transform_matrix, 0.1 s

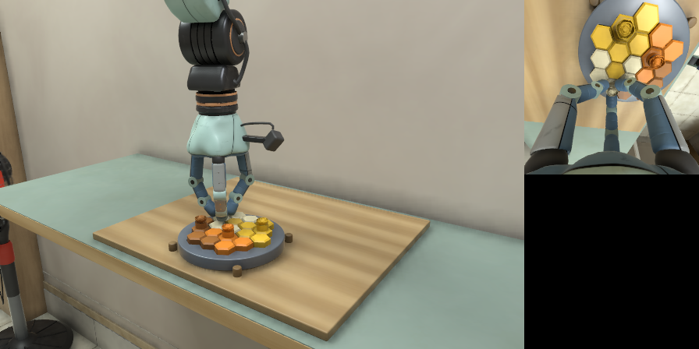R 498 125 54, 0 -1 -100, -95 30 -1, 12, tips 0 -13 146, 12 7 146, -13 7 146. Camera 56 -319 303, 74 61 -30, 63 -77 -1
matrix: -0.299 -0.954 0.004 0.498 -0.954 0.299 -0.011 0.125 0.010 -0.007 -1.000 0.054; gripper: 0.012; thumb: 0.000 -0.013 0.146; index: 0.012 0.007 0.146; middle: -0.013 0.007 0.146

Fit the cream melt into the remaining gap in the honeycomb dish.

matrix: -0.299 -0.954 0.004 0.498 -0.954 0.299 -0.012 0.125 0.010 -0.007 -1.000 0.055; gripper: 0.013; thumb: 0.000 -0.015 0.146; index: 0.014 0.008 0.146; middle: -0.015 0.008 0.146
